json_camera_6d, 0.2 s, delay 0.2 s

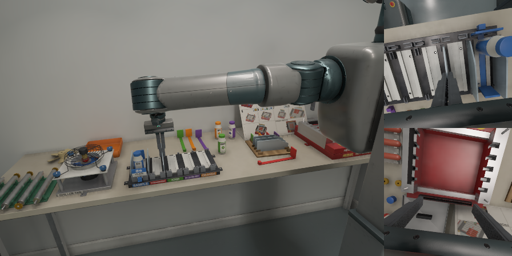R 760 -122 1327, 6 93 38, -98 12 -14, 128. L -140 122 1086, 6 92 38, -98 12 -13, 3. Base. Camera 601, -6 -92 -38
{"right": {"position": [0.760, -0.122, 1.327], "rotation": [0.179, 0.360, -0.916, -0.982, 0.120, -0.144], "gripper": 0.128}, "left": {"position": [-0.140, 0.122, 1.086], "rotation": [0.169, 0.368, -0.915, -0.984, 0.116, -0.135], "gripper": 0.003}, "base": [0.000, 0.000, 0.000]}

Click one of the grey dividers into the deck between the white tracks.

{"right": {"position": [0.760, -0.122, 1.327], "rotation": [0.179, 0.361, -0.915, -0.982, 0.119, -0.145], "gripper": 0.128}, "left": {"position": [-0.134, 0.138, 1.089], "rotation": [0.173, 0.367, -0.914, -0.983, 0.123, -0.137], "gripper": 0.000}, "base": [0.000, 0.000, 0.000]}
